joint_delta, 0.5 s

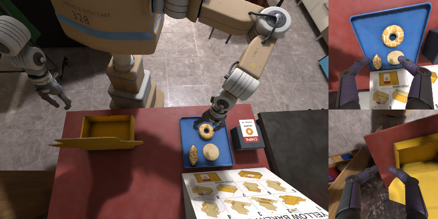R joints 99 11 -97 108 -84 -9 96, 392 -112 188, 26 0 -97, 0 100 0, 23, tips 0 -20 146, 0 19 146. L joints 101 84 -113 108 -68 -8 32, 326 514 126, 19 2 -98, -17 99 -1, 67, tips 0 43 146, 0 -40 147. Torso joints 617. Base. Camera 551 337 800, -37 -4 -93, -22 97 5

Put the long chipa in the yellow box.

R500500500502500500502501t500500500i500501500 L434315505291562559497496t500497500i500503500 B500500500
